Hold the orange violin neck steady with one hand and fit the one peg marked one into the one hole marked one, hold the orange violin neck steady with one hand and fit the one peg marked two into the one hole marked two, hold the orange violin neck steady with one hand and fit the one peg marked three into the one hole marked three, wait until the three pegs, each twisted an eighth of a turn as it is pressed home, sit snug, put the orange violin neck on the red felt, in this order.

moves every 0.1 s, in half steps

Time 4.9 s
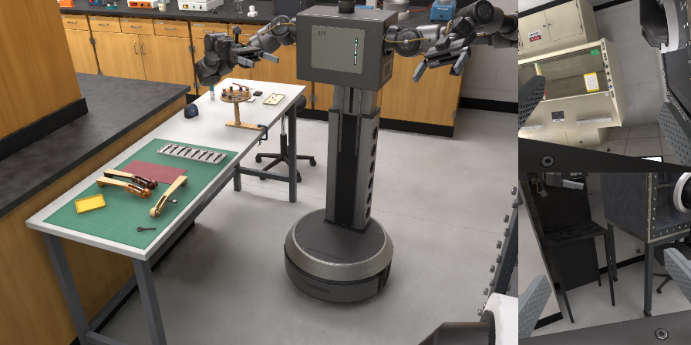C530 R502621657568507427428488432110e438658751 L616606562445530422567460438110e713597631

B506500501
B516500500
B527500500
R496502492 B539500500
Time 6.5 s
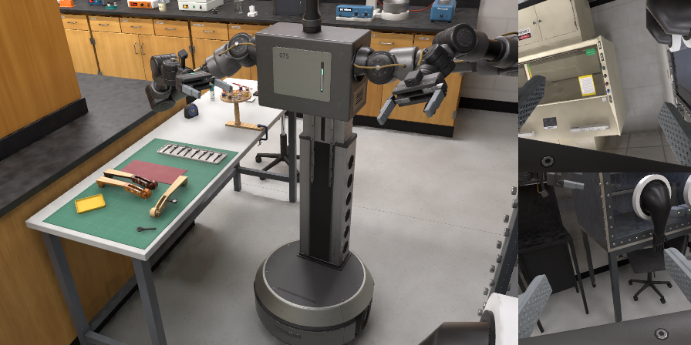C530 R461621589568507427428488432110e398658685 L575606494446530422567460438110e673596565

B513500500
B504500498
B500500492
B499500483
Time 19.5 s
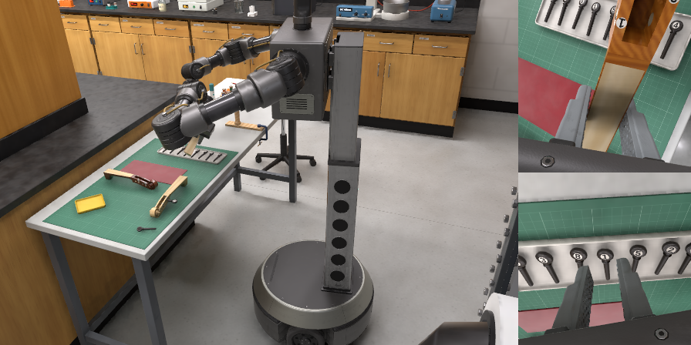C530 R415722716491591459598500478025e469644780 L429699667473583549588542479027e428644575

hold
hold
R500506494
R499514486
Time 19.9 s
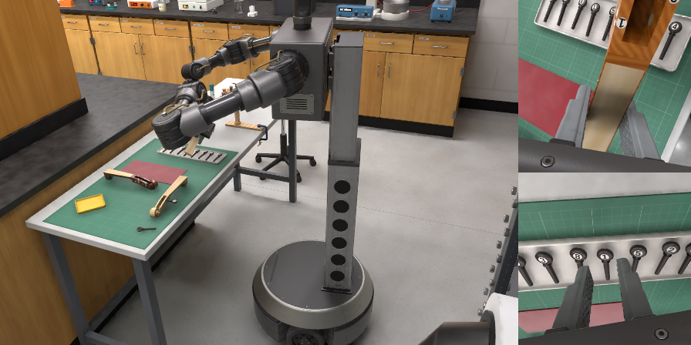C530 R415723716491591459598500478025e469645779 L429699667473583549588542479027e428643575

R497526478
R494534474
R494536474500498500500
R497532480
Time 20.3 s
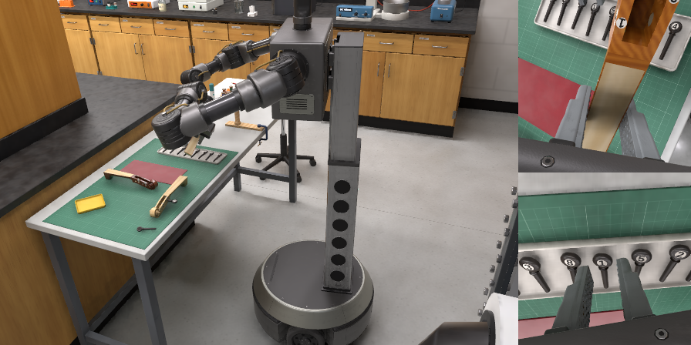C530 R414729711491591459598500479025e468649774 L429700667473583549588542479027e428643575

R497522486
R500514494
R500506498
hold
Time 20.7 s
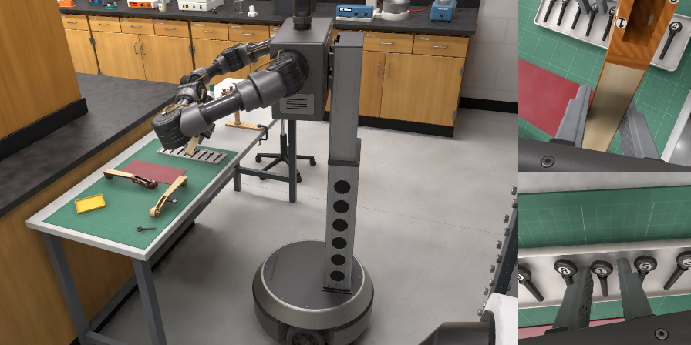C530 R414732709491591459598500479025e467651772 L429699667473583549588542479027e428643575

R500502500500500500496
hold
hold
R500502500500500500496
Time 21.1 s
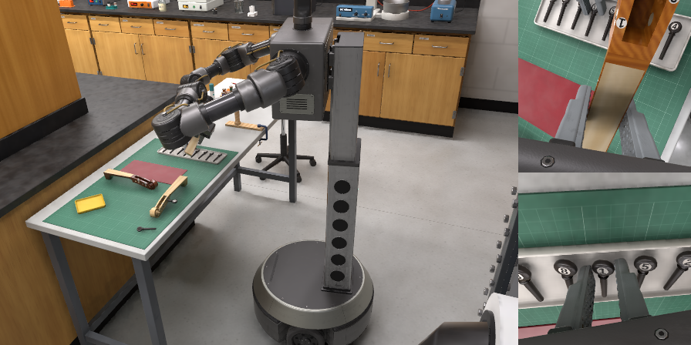C530 R414732709491591459598500479020e467651772 L429699667473583549588542479027e428643575

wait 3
R500502500500500500496
hold
hold
R500494500
R500486498
R500468496500496502500
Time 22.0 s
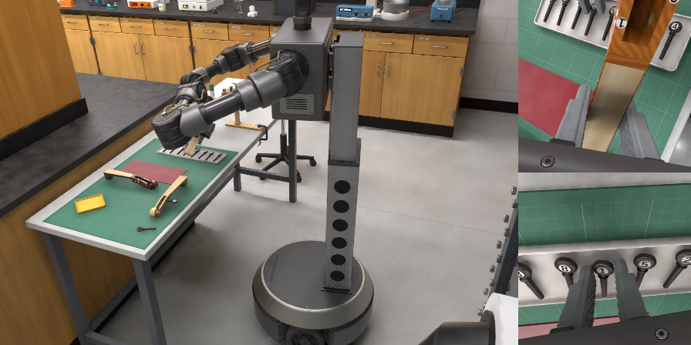C530 R414731709491591459598500479019e467650772 L429700667473583549588542479027e428643575

R502454494502488506500
R503440488503474510500e488456509
R505434480503462516500
R504430474503448522500
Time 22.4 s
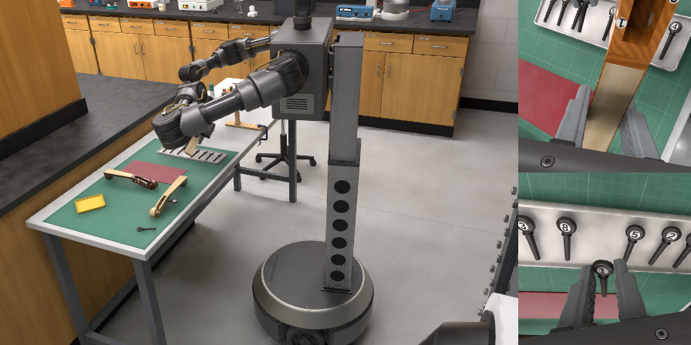C530 R414720706491591459600508496019e465642774 L429699667473583549588542479027e428643575

R508432469505438524500
R508430465506432526500
R508432463506432528500
R508432463504432528500
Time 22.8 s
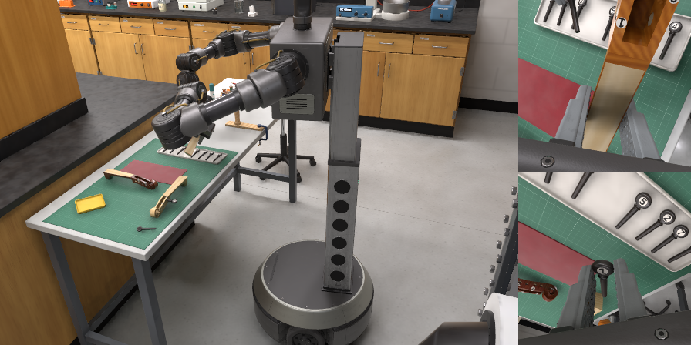C530 R416706700493591458588525541019e461632773 L429700667473583549588542479027e428643575

R508434465504432528500
R508432465502432528500
R508432465502432528500
R508434465504434528500e485436481
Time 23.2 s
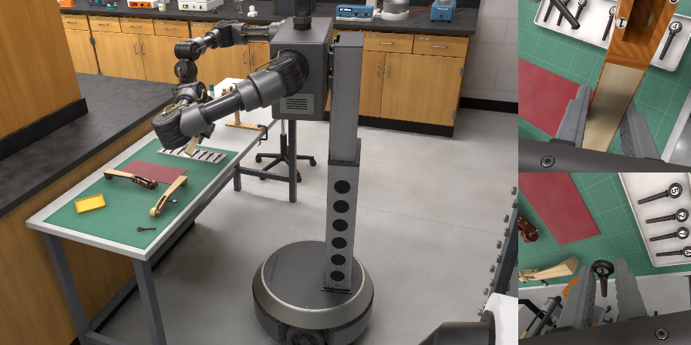C530 R418692692496590457551539577019e458621770 L429700667473583549588542479027e428643575

R506434466504434528500
R508434465502434528500
R510440467502438526500
R514454471501448522500
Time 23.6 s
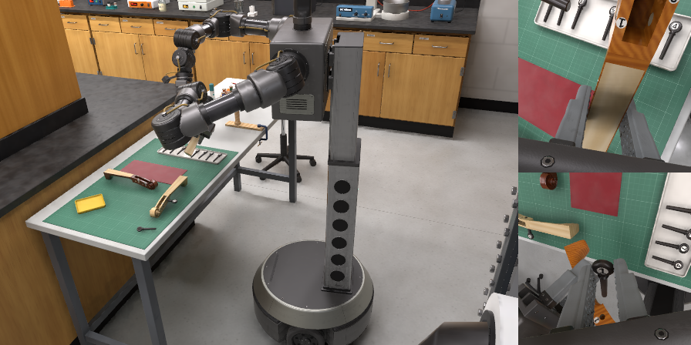C530 R419678685497591458503542591019e456609765 L429699667473583549588542479027e428643575

R517472475501460516500
R517490481499476510500
R517502487498488504500
R516508493500496502500
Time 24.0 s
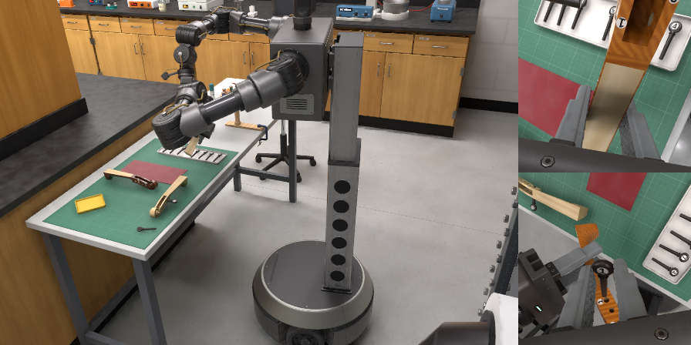C530 R423675681498590457481542589019e456606763 L429699667473583549588542479027e428643575

R510508497
hold
hold
hold
hold
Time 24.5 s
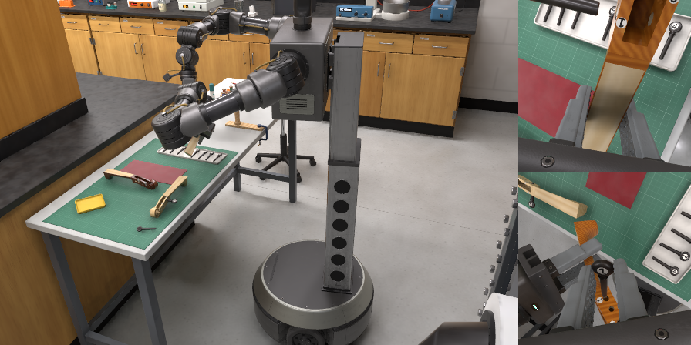C530 R424676681498590457480541589019e456606763 L429700667473583549588542479027e428643575

R502500502498500500500
hold
R504502502
R506504500
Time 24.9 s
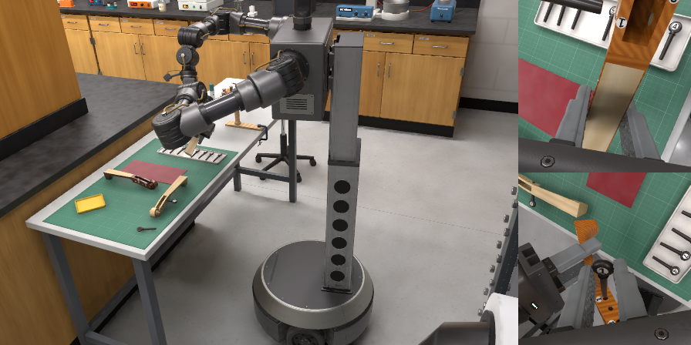C530 R425677681498590457480542589019e456607764 L429700667473583549588542479027e428643575

R508504500
R510504497
R510504497
R508504498
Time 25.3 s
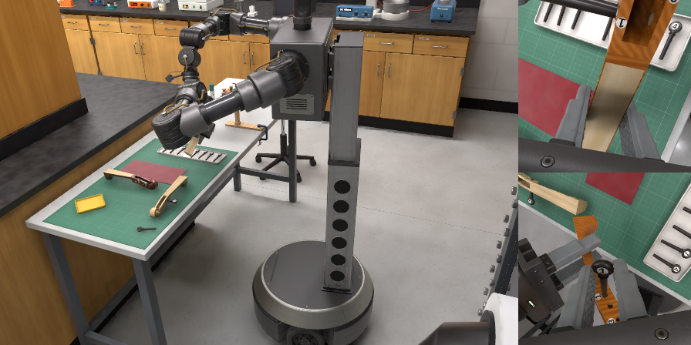C530 R426678681498590457480542589019e456608765 L429700667473583549588542479027e428643575

R508502500
hold
R502500500
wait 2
R510504497500500500505
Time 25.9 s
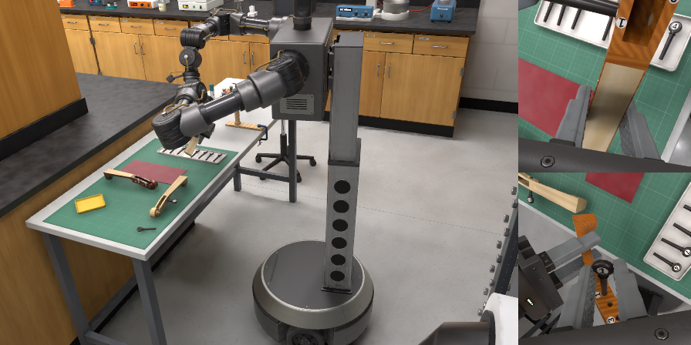C530 R427678681498590457480542589019e456608765 L429700667473583549588542479027e428643575

R518508495
R520508495 L500498500502498500500
R518506497500498500500 L498498500
R510504497
